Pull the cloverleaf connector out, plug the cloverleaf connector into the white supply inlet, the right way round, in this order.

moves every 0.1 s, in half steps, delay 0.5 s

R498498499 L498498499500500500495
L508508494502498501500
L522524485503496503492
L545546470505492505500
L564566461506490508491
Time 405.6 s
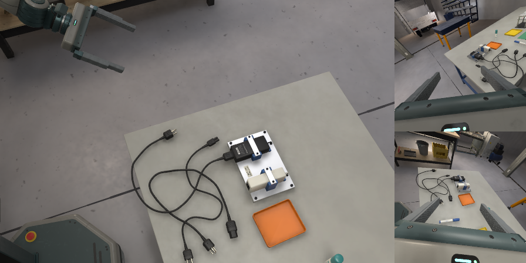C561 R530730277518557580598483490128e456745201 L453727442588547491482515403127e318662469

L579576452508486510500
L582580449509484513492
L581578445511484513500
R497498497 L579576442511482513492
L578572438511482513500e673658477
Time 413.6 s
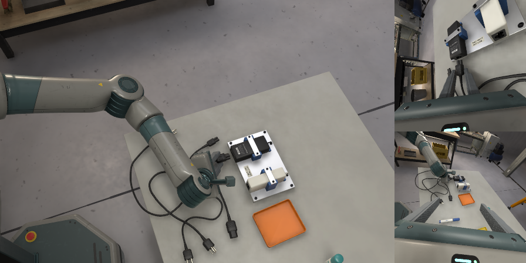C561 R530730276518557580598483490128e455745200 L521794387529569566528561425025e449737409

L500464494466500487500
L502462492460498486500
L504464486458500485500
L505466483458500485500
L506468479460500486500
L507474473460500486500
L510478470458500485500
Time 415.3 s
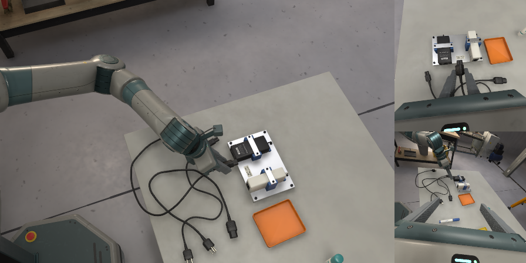C561 R530730276518557580598483490128e455744201 L526781371553585501534479408025e432743431

L511520468459500483500
L506528477459500483500
L504538486458500485500
L503542497460500486500
L505532503470500488500
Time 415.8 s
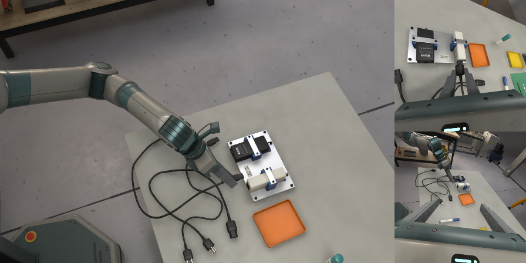C561 R530730276518557580598483490128e456744201 L530782360562574476530449420025e424752430

L509518506484498492500e479520494
L507504504493498496500e496510491
hold
hold
hold
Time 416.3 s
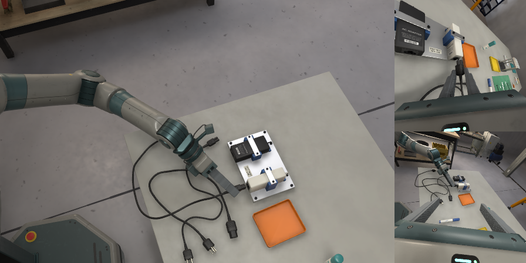C561 R530730276518557580598483490128e456744201 L533791356570555454522422441025e413762431

hold
hold
hold
hold
hold
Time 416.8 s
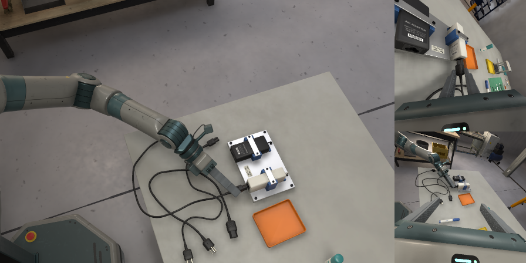C561 R530730276518557580598483490128e456744201 L534792357571552453522420444025e411763430

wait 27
L500498500
L504498501
L506498502
L505498503499502502500
L505498503
L507498506
hold
L503498503
L500498500500498500500
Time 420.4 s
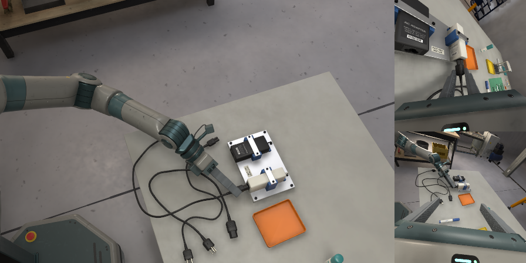C561 R530730276518557580598483490128e456744201 L535792357571552453522420444025e412762430

hold
hold
hold
L499498502
L503498503
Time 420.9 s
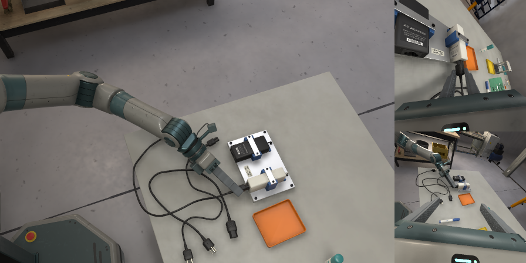C561 R530730276518557580598483490128e456744201 L536792357571553453522420444025e414761430

L507498504
L511498505
L513498505
L515498506
L515498506
L516498508
L520498509
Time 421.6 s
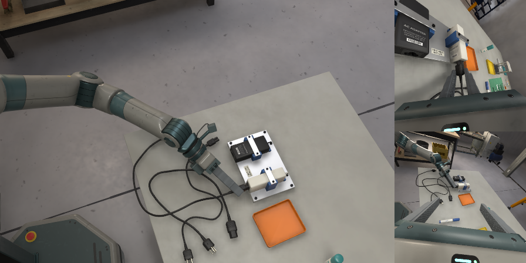C561 R530730276518557580598483490128e456744201 L536792357570553453522420444025e414761430

L522498510
L524498510
L524498510
R499500502
hold
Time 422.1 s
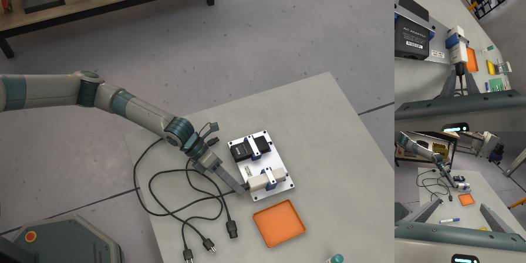C561 R530730276518557580598483490128e456744201 L537792358570553452522420444025e415760430

hold
hold
L511498505
L505498503
L498498501
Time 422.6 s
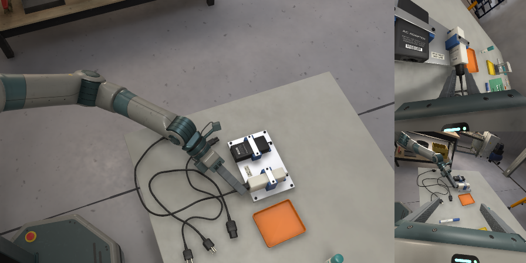C561 R530730276518557580598483490128e456744201 L538792358569553452522420444025e416759430

L494498498
L492498498
R496496501
hold
R496496501 L492498500
hold
L492498500500500500510
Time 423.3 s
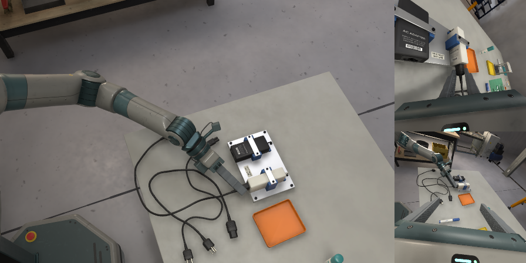C561 R530730276518557580598483490128e456745201 L538792358570553452522420444025e415760430

L494498500
L498498501
hold
L499498502
L490492506
L480482513500500500506
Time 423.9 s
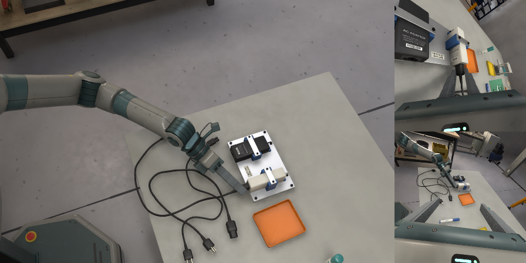C561 R530730276518557580598483490128e455745200 L538792358571553453522420444035e415760430

L467468522502498501500
L457452530505496503509
L455432532511492507500e490482529
L458416533517490513509e510470523
L463404530521486516500
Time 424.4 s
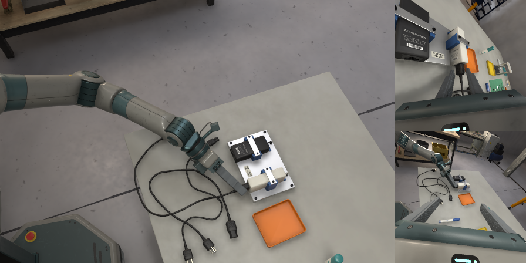C561 R530730276518557580598483490128e456744201 L537791359571553453522420444036e414760431

L465402530523486516505
L471414525521486516500
L476430523517488513500
L484458514
hold
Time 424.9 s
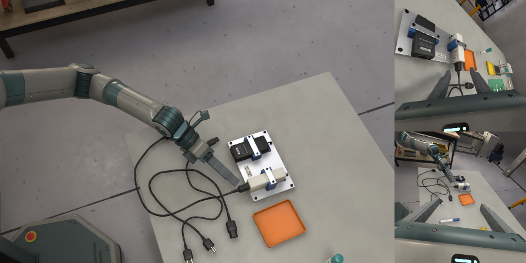C561 R530730276518557580598483490128e455744200 L529778365570560461529426439059e413755438

L496494501
hold
hold
hold
hold
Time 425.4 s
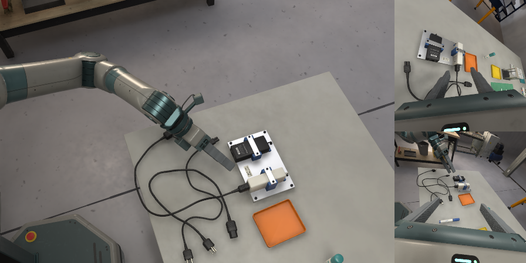C561 R530730276518557580598483490128e455744201 L524763370567570475541437434064e420747440

L500498500
hold
hold
L498498499
hold
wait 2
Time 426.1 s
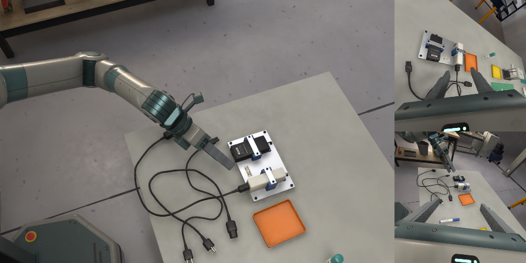C561 R530730276518557580598483490128e455744200 L524763370567570475541437434064e420747440

hold
hold
hold
hold
hold
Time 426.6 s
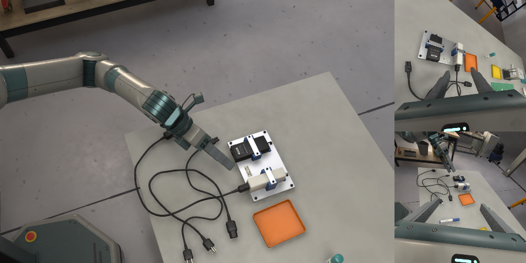C561 R530730276518557580598483490128e455744200 L524763369567570475541437434064e420747440

hold
hold
hold
hold
hold
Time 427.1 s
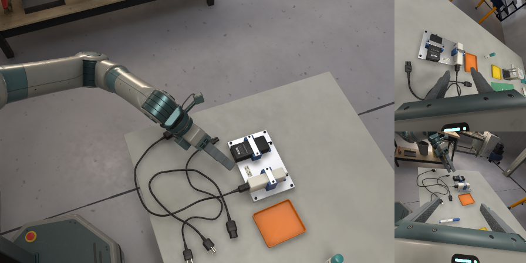C561 R530730276518557580598483490128e455744200 L524763369567570475541437434064e420747440

done
